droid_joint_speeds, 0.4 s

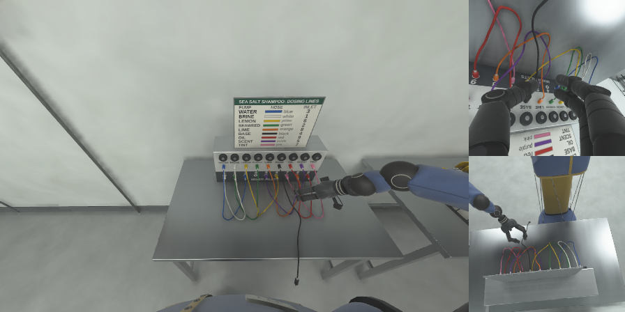R joints 75 86 -97 135 -37 -15 12, 565 -343 1097, 43 40 -81, -45 87 19, 30, tips 0 -27 177, 15 26 178, -15 25 178. Torso joints 924. Base. Camera 136 -11 1745, 73 -1 -68, -1 -100 -1

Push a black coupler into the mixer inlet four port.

[0.01, 0.07, 0.07, -0.01, -0.39, 0.36, -0.49, 0.80, 0.000, 0.000, 0.000, 0.000, 0.000, 0.000, 0.000, 0.000, 0.000, 0.000, 0.000, 0.000, 0.000]
